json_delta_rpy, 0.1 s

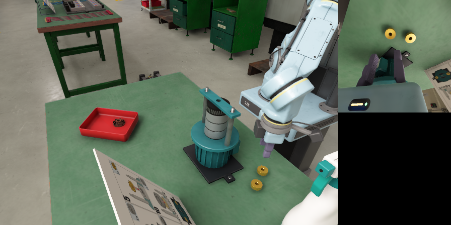R 492 342 920, -1 0 -100, 56 83 -1, 36. Camera 901 626 1364, -33 -74 -58, -90 43 -2

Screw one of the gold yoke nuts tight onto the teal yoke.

{"arm": {"position": {"x": -0.8, "y": 1.5, "z": -12.3}, "rotation": {"roll": 0.0, "pitch": 0.0, "yaw": 0.7}}}
